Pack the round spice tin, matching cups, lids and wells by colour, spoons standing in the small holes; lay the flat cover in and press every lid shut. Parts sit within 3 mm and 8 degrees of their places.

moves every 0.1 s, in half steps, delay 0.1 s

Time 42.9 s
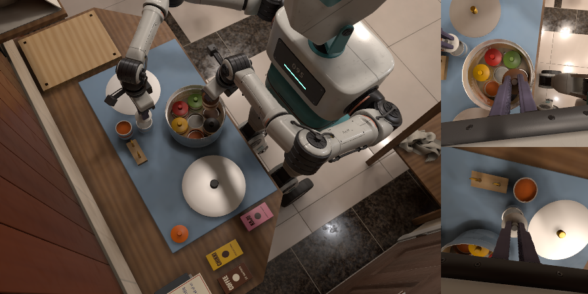C569 R454793387501600501443500582014e478722456 L511775400478595522571500571014e562698322

L500500500500500500500
hold
hold
hold
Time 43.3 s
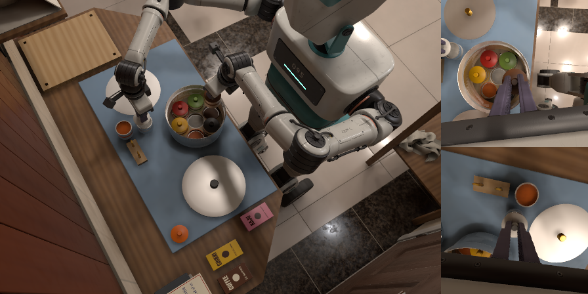C569 R453793386500600500443500582014e478722457 L511775401478595522571500570014e562698322

R503520503 L498538501
R505538506 L500574503
R504542505 L500588503
R503532500 L500580500
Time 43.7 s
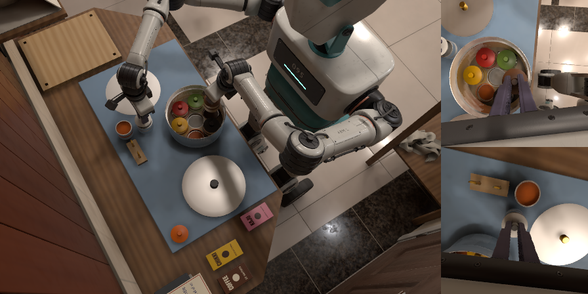C569 R454799387500600500443500582014e478725458 L511788401478595522571500571014e559704322

R502526499 L502564499e488524508
R501524502 L502546499
R501528502 L500530500
R501536502 L499520498500500500514
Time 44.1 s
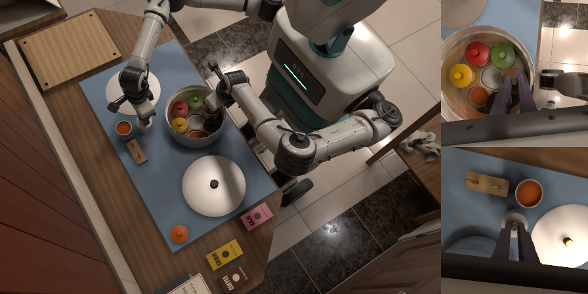C569 R454801387499600500443500582014e478726458 L511799401478595522571500571014e557709323

R501538502
hold
L497502500
hold
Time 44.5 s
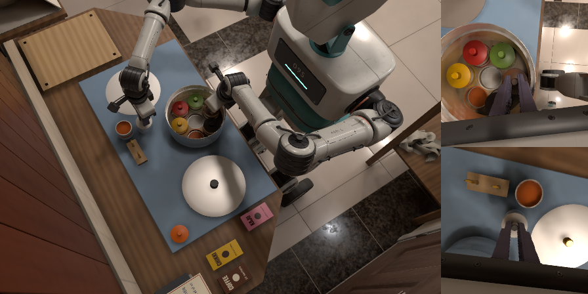C569 R454801387499600500443500582014e478726457 L512799401478595522571501571028e557709323

hold
R501532502 L497496497
R501504502 L499466493500494497500
R503468503 L501434483497484497500
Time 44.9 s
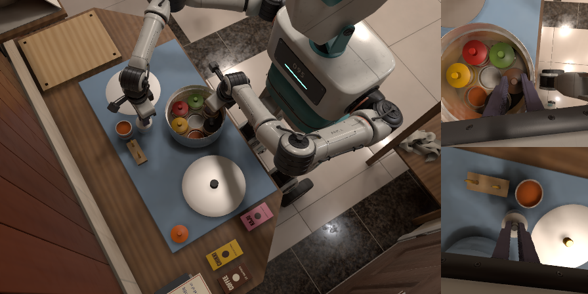C569 R454801387500600500443500582014e478726457 L512797401478595521570500572028e558708323

R510426502 L516424457496474495500
R517400501e505450509 L530432431495466494500
R531402502 L538452410496464493500
R545414506 L540472401495464491500e560462447
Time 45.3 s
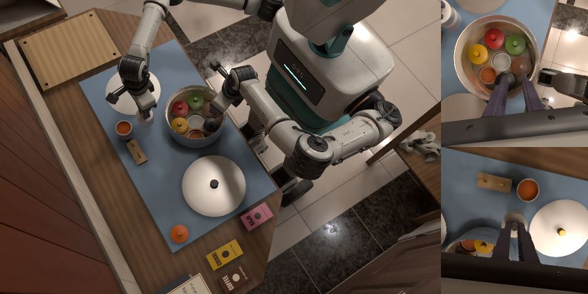C569 R458783387500600500443500582014e479718459 L517782387478597513551500586028e567697315

R566432508 L543484398495464491500e563470447
R584450511 L545490397496462490500e564482446
R594474513 L545498394498462491500e567492446
R597492513 L544502392498464491500e571498448
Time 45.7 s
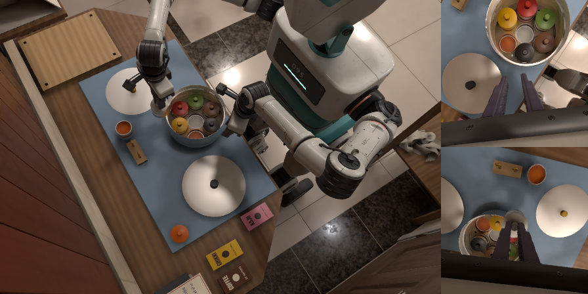C569 R475772390499600500443500582014e480712464 L526780364481598505525500597028e582693303

R598508512 L544502395496464490500e571502454
R596516512 L545502397496462490500e571504459
R580518509 L543504398498464491500e572508461
R560516508 L542506396499464490500e572512464
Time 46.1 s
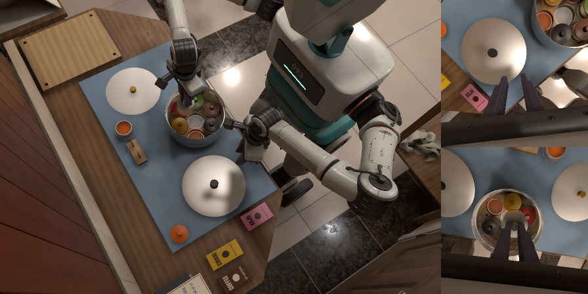C569 R494775392499600500443499582014e481711466 L536780342486599500498500600028e599694293

R532510503 L542506396499464490500e571516469
L542504396501464492500e573518473
R500500500 L542502396501464492500e571520478
R500500500 L543502398501464492500e568520483
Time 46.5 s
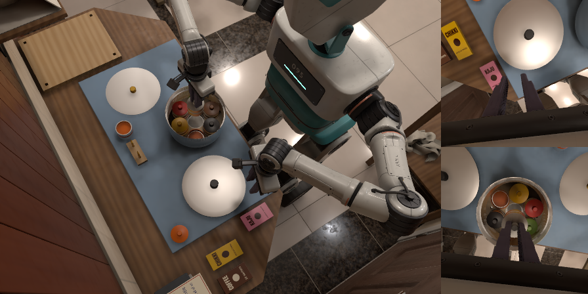C569 R498776392500600500443500582014e481712465 L545781319493600499471499596028e615698286

L543500398501464492500e563522487
L540496401502464493500e556520491
L534494417502470493500
L525494441500480494500
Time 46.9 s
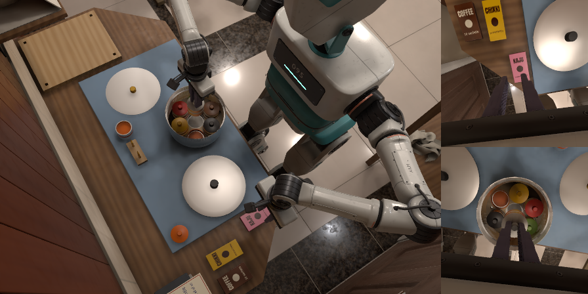C569 R499776392500600500443500582014e481712465 L553780298499600500447499585028e627703284

L512496468500490497500
L504500489499496498500
hold
hold
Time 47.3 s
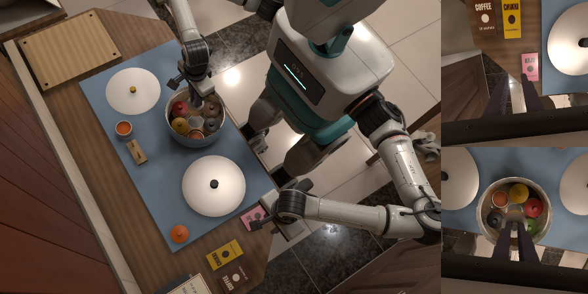C569 R498776392500600500443500582014e481712465 L555780294500600500443500582028e629704284

R466508495
R430514490
R407514488
R399510488
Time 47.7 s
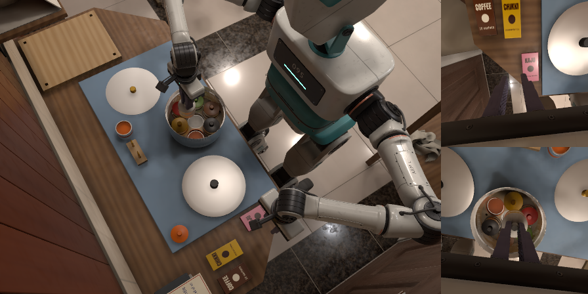C569 R486778391501600500443500582014e480714465 L555780294500600500443500582028e629704284

R399514488
R400522487
R404544488
R410568489
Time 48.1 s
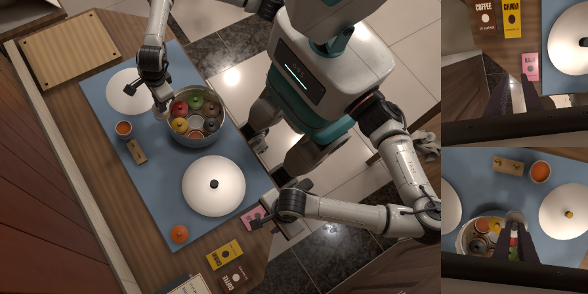C569 R466780388503600500443502582014e479717461 L556780294500600500443500582028e629704284

R425584494
R454548493e499514490
R479520497
R493506498
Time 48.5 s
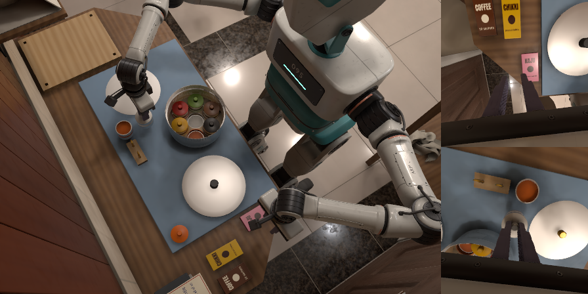C569 R454792387500600500443500582014e478722458 L555780294500600500443500582028e629704284

hold
R502500499
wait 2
R502500499 L500500500
hold
